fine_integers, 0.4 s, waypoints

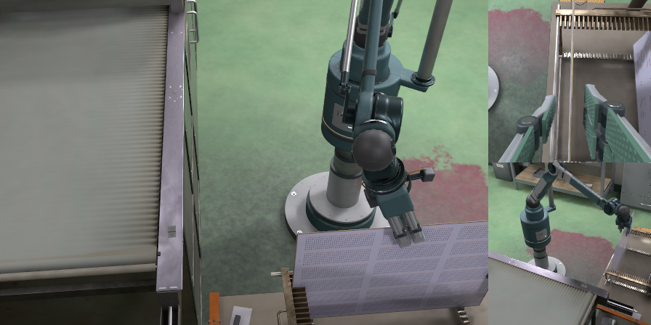R 887 413 1160, -25 34 -91, 82 57 -1, 40. Camera 1762 486 2192, -60 -36 -71, -50 86 -1
88708,41287,116010,-12694,-24306,-2622,4006

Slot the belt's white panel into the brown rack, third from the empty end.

89679,39896,123774,-12700,-24297,-2653,4000
